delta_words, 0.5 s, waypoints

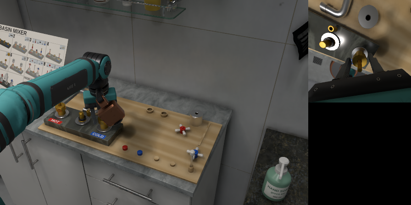R -196 697 869, 0 100 0, 97 0 23, 51. Base. Camera 779, -1 58 81, 100 1 0

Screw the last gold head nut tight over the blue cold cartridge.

R right 0 ccw 67 B500500500
